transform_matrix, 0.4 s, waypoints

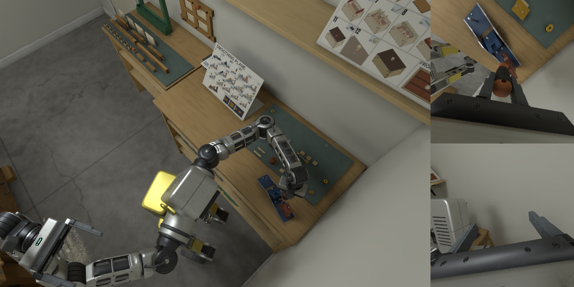R -39 -273 683, 97 6 -24, 8 -99 7, 110. L 428 220 191, -1 -10 -100, 100 -4 -1, 31. Base. Camera 314 -164 1321, -23 41 -88, 93 37 -7
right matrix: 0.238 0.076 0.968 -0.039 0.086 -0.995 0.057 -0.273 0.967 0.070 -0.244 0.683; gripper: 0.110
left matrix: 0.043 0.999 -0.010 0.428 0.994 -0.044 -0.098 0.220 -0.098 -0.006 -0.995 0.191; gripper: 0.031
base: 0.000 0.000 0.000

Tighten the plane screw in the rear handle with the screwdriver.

right matrix: 0.238 0.076 0.968 -0.039 0.087 -0.995 0.057 -0.273 0.967 0.071 -0.244 0.683
left matrix: 0.147 0.989 -0.018 0.428 0.984 -0.148 -0.099 0.220 -0.101 -0.004 -0.995 0.189; gripper: 0.000
